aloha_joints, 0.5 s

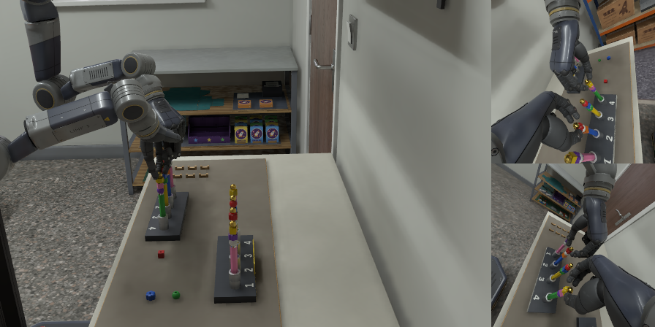R joints 45 13 -56 97 42 -83 -56, 412 -81 940, 1 0 -100, 33 94 0, 18, tips 15 31 124, 23 63 125, 6 64 126, -10 40 65, -22 40 58. L joints 32 5 -52 102 21 -72 -28, 412 29 939, 0 -1 -100, -66 75 0, 18, tips 15 -30 124, 24 -63 126, 6 -63 125, -10 -40 65, -22 -40 58. Torso joints 729. Base. Camera 631 -1270 1462, -1 92 -39, 100 0 -3
[0.557, 0.084, -0.911, 1.781, 0.371, -1.254, -0.485, 0.19, 0.015, -0.030, 0.124, 0.024, -0.063, 0.126, 0.006, -0.063, 0.125, -0.010, -0.040, 0.065, -0.022, -0.040, 0.058, 0.787, 0.228, -0.983, 1.696, 0.729, -1.445, -0.969, 0.19, 0.015, 0.031, 0.124, 0.023, 0.063, 0.125, 0.006, 0.064, 0.126, -0.010, 0.040, 0.065, -0.022, 0.040, 0.058, 0.729, 0.000, 0.000, 0.000]

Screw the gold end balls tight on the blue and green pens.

[0.336, 0.070, -1.045, 1.798, -0.367, -1.359, 0.742, 0.19, 0.015, -0.030, 0.124, 0.024, -0.063, 0.125, 0.006, -0.063, 0.125, -0.010, -0.040, 0.066, -0.022, -0.039, 0.060, 0.523, 0.642, -1.027, 1.302, 1.185, -1.698, -1.589, 0.19, 0.015, 0.031, 0.124, 0.023, 0.063, 0.125, 0.006, 0.063, 0.126, -0.010, 0.041, 0.065, -0.021, 0.039, 0.060, 0.729, 0.000, 0.000, 0.000]
